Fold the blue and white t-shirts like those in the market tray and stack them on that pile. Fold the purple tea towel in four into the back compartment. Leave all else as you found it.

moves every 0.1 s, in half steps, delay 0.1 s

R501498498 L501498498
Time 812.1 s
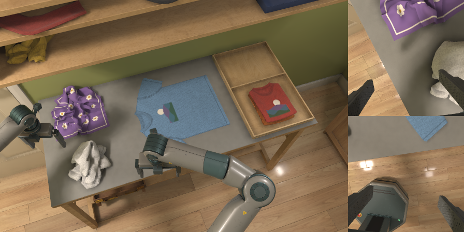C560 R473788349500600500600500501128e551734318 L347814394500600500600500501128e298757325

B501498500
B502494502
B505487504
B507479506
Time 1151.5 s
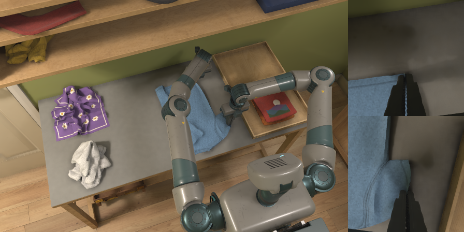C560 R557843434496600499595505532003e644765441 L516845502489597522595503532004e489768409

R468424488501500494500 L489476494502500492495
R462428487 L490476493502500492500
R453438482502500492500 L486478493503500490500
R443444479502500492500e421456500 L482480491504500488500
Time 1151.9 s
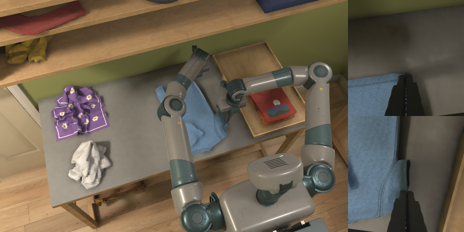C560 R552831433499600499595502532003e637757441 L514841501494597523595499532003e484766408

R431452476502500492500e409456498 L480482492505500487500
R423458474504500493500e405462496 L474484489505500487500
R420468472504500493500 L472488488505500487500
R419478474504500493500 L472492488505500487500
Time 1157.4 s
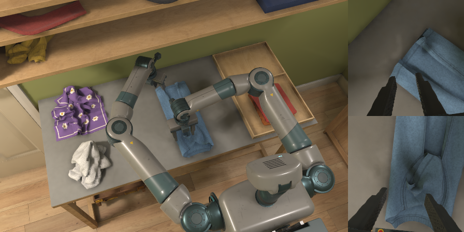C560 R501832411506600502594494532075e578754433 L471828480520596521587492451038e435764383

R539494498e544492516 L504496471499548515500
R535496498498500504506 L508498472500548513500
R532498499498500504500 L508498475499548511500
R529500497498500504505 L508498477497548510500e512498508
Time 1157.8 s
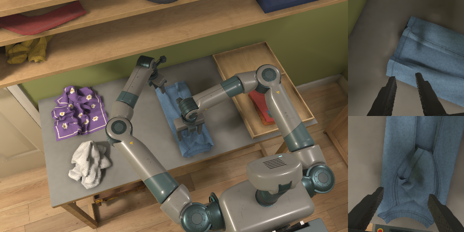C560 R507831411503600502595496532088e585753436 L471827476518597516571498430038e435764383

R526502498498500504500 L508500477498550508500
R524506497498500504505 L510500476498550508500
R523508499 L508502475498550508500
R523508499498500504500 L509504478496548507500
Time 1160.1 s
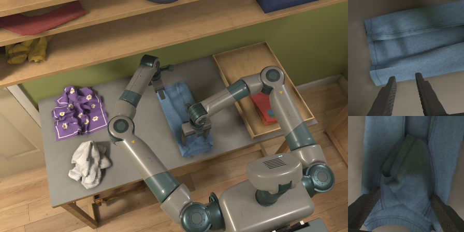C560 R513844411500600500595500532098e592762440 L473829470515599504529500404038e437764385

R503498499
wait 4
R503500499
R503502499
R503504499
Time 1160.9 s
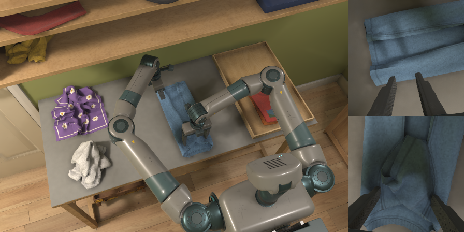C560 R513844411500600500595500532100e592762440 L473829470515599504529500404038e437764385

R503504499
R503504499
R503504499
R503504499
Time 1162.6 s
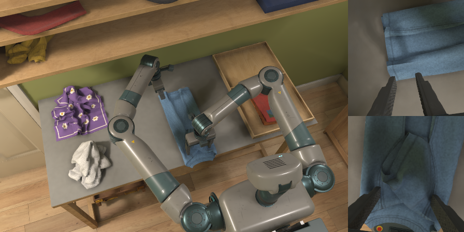C560 R518845397500600501595500532100e589761439 L473829470515599504529500404038e437764385

R514502460
R511502465
R511502470
R508502477
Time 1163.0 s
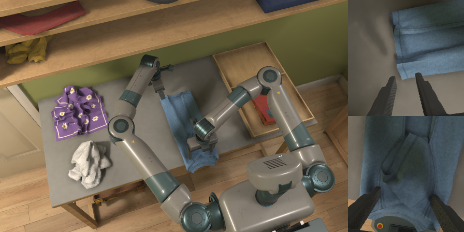C560 R519845392500600501595500532100e588760438 L473829470515599504529500404038e437764385

hold
hold
hold
hold
R504482497498504499500 L501498498500500500503
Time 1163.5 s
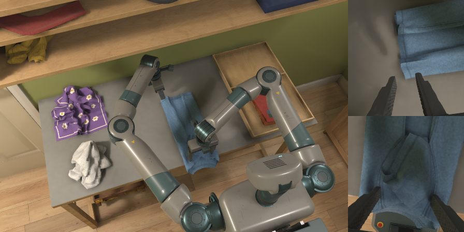C560 R519845391500600501595500532100e587760438 L473829470515599504529500404038e437764385

R503462499498508499497
R503438506497516501500
R503426515497524501490
R505428534496534503490
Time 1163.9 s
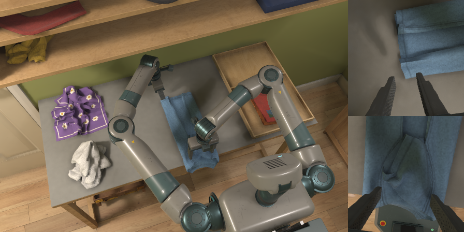C560 R520837392500600500597500525088e589756438 L473829470515599504529500404041e437764385

R505440555498542504488
R507450578498548504500
R507460596498552504490e562482510
R506468609498552504500
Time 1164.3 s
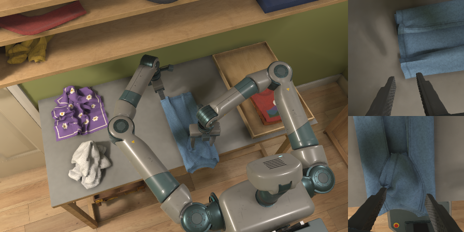C560 R520829402498600498600502500066e598752439 L473829470515599504529500404041e437764385

R504474615498552504492
R500482613496552503500 L504496497
R496488608496552503496
R493494605495552502500 L504498497498502499500
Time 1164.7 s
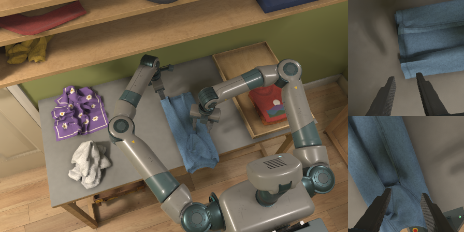C560 R520825419496600497597503475054e605751440 L473829470515599504529500404041e437764385

R490498601495550502496
R488500602493550501500 L504500497496502498500
R486502601493550501496e494516503 L505502498496500500500
R485502603491550500500e486514502 L505502498494500499500
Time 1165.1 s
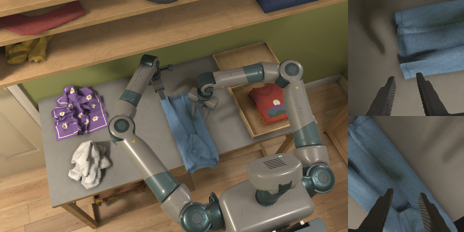C560 R518825438494600494584501445046e607754441 L473829469516599503528498404041e438765386

R483502602491550500496 L507502499
R481502601493552501500 L505504498496502500500
R478504599493550501500 L507504499496502500500
R474508602494550499500 L507506499494502499500
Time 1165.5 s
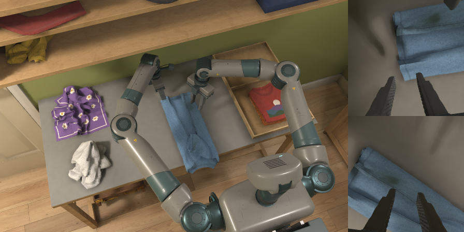C560 R515826454492599490565497424042e604756441 L474830470516599500528495404041e440765387

R472514602492546498500 L507508499495500497500
R468526601491544495500 L510514498495500497500
R467538598492540494500 L508520497495500497500
R470556579492536494500 L508532497494502499500e523518521
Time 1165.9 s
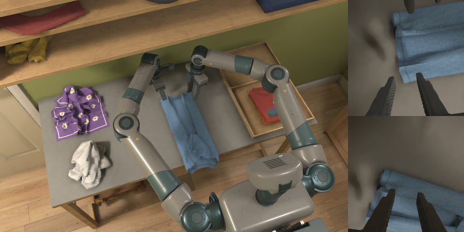C560 R511830471492599486544491410042e592762440 L475832470518598496527492404041e442767389

R479570557494530495500 L506544497494502499500e521524520
R489574530497522496500 L505554498e518532518
R495570513 L505558498e512536515
R501550503 L504546497
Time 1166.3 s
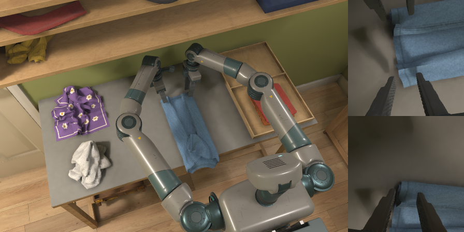C560 R508841479492598484530487406042e581771437 L476840470518598493526488404041e444771391

R501528498 L502526496500500500500
L501508498
hold
hold
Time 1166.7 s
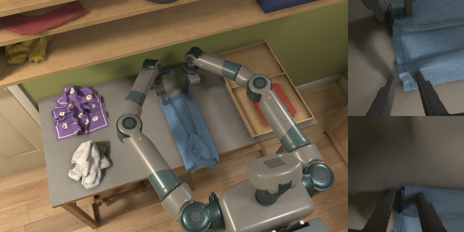C560 R508844479492598484530487405042e581773438 L476844470518598493526488404041e443773391

hold
R504500497 L504500497
R501502498 L504502497
R501504498 L504504497
R501506498 L504506497
R502508496 L503506499
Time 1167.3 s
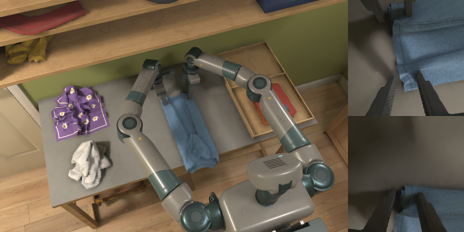C560 R508845479492598485530488405042e581773437 L476844470518598493526488404041e444773391

R502506496500500500492 L503504499500500500493
R503506495 L502502496498500499500
R505504491494498499494 L504502493494500499487
R504504488492498498500 L503500490492500498500
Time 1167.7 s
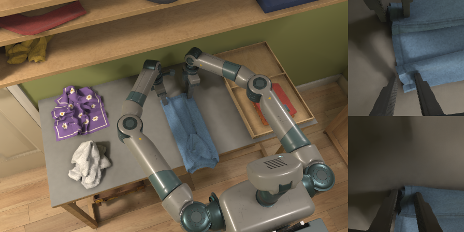C560 R508845479492599485530488405027e581773438 L476845469519598493526488404027e444773391

R505504487490498497493 L504500488490500497493
R507502483490498497500 L506502485490502497500
R507502483490498497492 L506500485490502497493
R507502481490498497500 L507500483490502497500
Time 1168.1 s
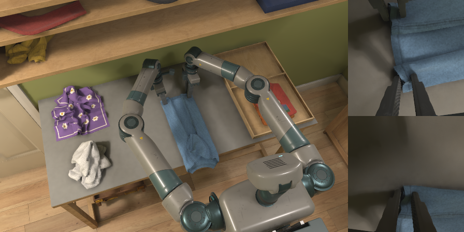C560 R508845478494598481530483406013e578774437 L476845468520597488526483405014e446774393

R507500483490498497500 L507500486490502497497
R506500485492500498500 L506500489
R504500488494500499493 L505500491496500500494
R504500488496500500493 L505500491498500499494
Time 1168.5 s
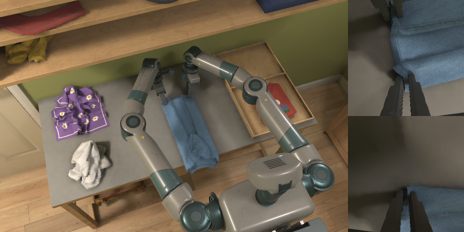C560 R508845476495597476531479407006e576775436 L477845467521596483525478405005e447775394

R506498489 L505498491
R506500489 L505498491
hold
R505500496500500500490 L503500495500500500490
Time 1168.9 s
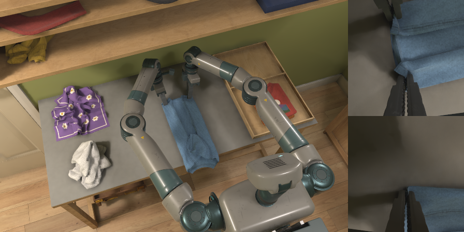C560 R509845475495597475531478408006e577775436 L477845466521596483525478406005e446775393

R505502496
hold
hold
R505494494506502501500 L503492495505498503500
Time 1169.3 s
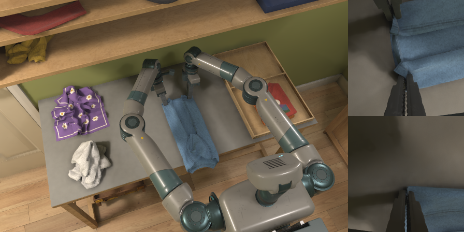C560 R509845475495597475531478408005e577775436 L477845465521596483525478406004e446775393

R506484489513502505500 L503484490511498506500
R509472482523504508500 L505472482520496508500
R511462474530504511500 L508462475528494510500
R514462464536504512500 L513462466536494512500
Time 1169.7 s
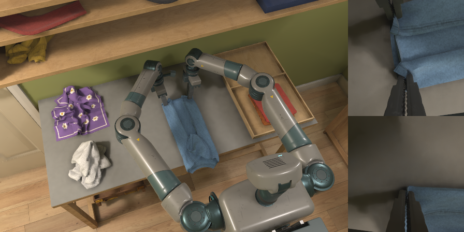C560 R509842473493599486530489405005e589769440 L478842464517598493527488405004e439771387

R515464458538502513500 L515466458539496511500
R517472450540502514500 L519472451542500510500
R520478445540500514500 L520478445542500510500e435476426
R518484444534500513500 L520484448536502509500
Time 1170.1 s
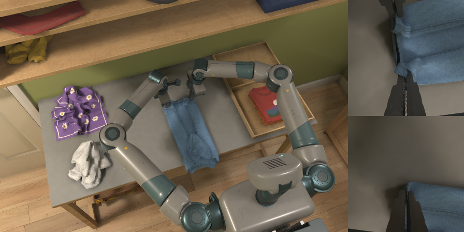C560 R512837466486599509528513405004e604759442 L480837457511598516529512405004e426767375

R517490450526498511500 L519488454528502508500
R510494467516500508500 L514492469518502505500
R507498483
hold
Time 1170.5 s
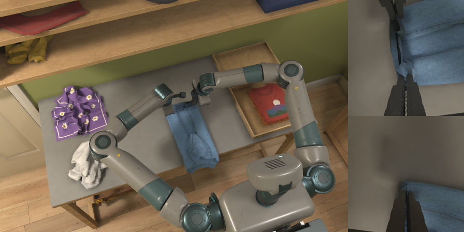C560 R513836460481596521527526407004e610755442 L482836451507596528527525407004e421765368

hold
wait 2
R501490498 L504492497
R503478499e496480500 L503478499e501484503
R503460499e496462500 L503460499e503464504
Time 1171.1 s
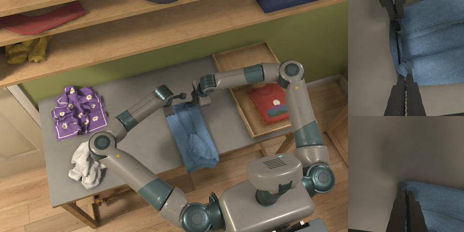C560 R513836460481596521527526407004e610754442 L482836451508596528527525407004e421764368

R503442499e496446500 L501440498e501446503
R502428496e496440500 L502428496e501438503
R501428498e496440500 L501428498e501438503
R501430498e496440500 L503430499e503438504
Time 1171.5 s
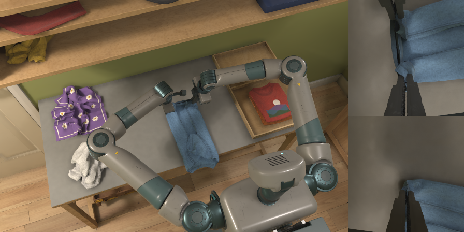C560 R513828460481596521527526407004e610747441 L482828451508596528527525407004e421757368

R503436499e496442500 L503438499e503442504
R503440499e497446501 L503440499e503446504
R503442499e497448501 L501442498e501448503
R503450499e496452503 L501450498e501450503
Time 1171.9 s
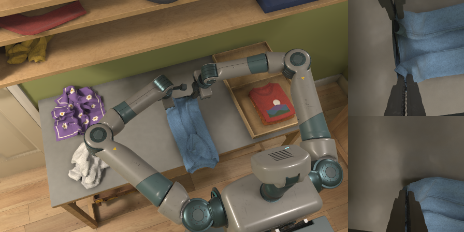C560 R513817460481596521527526407004e610734441 L482816451508596528527525407004e421745368

R501464498e495464502 L501464498e503462504
hold
hold
R503496499
